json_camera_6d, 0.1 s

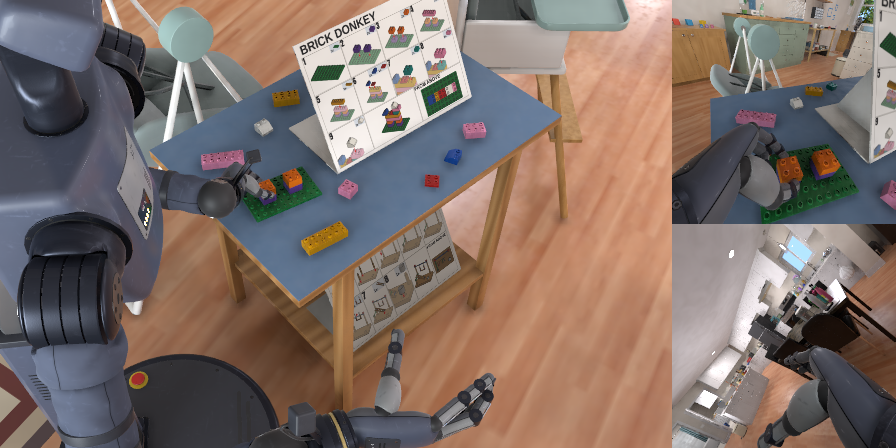R 125 163 879, 51 -71 49, 86 41 -29, 96, tips 15 -12 123, 21 106 124, 4 106 125, -13 107 122, -28 104 102. L -157 -78 1592, 57 23 79, 52 63 -57, 19, tips 16 -23 124, 16 -68 126, 6 -45 63, -10 -43 56, -22 -42 51. Base. Camera 1936, -1 -64 -77
{"right": {"position": [0.125, 0.163, 0.879], "rotation": [-0.005, -0.571, -0.821, 0.861, 0.415, -0.293], "gripper": 0.096, "thumb": [0.015, -0.012, 0.123], "index": [0.021, 0.106, 0.124], "middle": [0.004, 0.106, 0.125], "ring": [-0.013, 0.107, 0.122], "little": [-0.028, 0.104, 0.102]}, "left": {"position": [-0.157, -0.078, 1.592], "rotation": [0.631, -0.739, -0.238, 0.525, 0.632, -0.571], "gripper": 0.019, "thumb": [0.016, -0.023, 0.124], "index": [0.016, -0.068, 0.126], "middle": [0.006, -0.045, 0.063], "ring": [-0.010, -0.043, 0.056], "little": [-0.022, -0.042, 0.051]}, "base": [0.000, 0.000, 0.000]}

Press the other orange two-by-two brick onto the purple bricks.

{"right": {"position": [0.125, 0.163, 0.879], "rotation": [-0.004, -0.571, -0.821, 0.861, 0.415, -0.293], "gripper": 0.096, "thumb": [0.015, -0.012, 0.123], "index": [0.021, 0.106, 0.124], "middle": [0.004, 0.106, 0.125], "ring": [-0.013, 0.107, 0.122], "little": [-0.028, 0.104, 0.102]}, "left": {"position": [-0.156, -0.078, 1.592], "rotation": [0.630, -0.739, -0.238, 0.525, 0.631, -0.571], "gripper": 0.024, "thumb": [0.016, -0.017, 0.124], "index": [0.016, -0.074, 0.126], "middle": [0.006, -0.045, 0.065], "ring": [-0.010, -0.042, 0.058], "little": [-0.022, -0.041, 0.053]}, "base": [0.000, 0.000, -0.001]}
